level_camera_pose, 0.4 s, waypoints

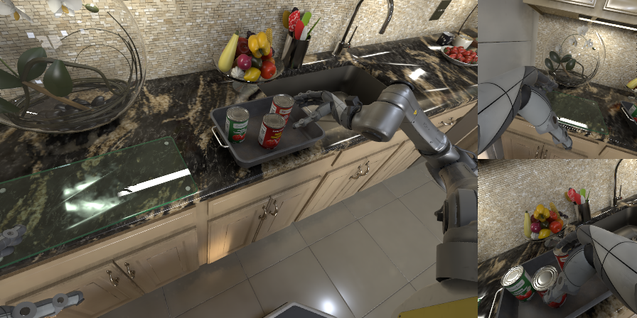R 230 444 574, -77 60 21, 20 -8 98, 95, tips 10 -5 134, 25 106 135, 6 107 135, -11 107 131. L -223 361 90, 31 65 69, 82 18 -54, 104, tips 9 10 133, 25 -112 135, 6 -113 135, -11 -113 131. Camera 619, 8 77 64, 99 -11 0
R558611394423560521520492598095t500500500i500500500m500500500r500500500 L444590273531565569582518446104t500500500i500500500m500500500r500500500

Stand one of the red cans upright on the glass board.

R557613395423560522522492597095r500501500
